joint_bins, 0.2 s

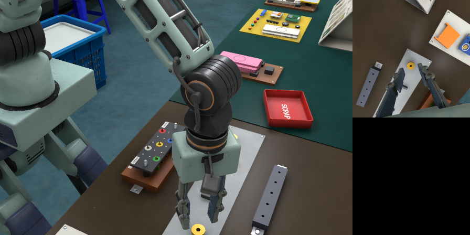R joints 13 33 5 101 -5 47 -140, 521 -79 65, -2 0 -100, -71 -70 2, 43. Torso joints 305. Camera 684 -484 613, -37 71 -60, 88 47 0

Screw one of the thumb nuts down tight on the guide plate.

129 131 129 128 127 124 125 79 128
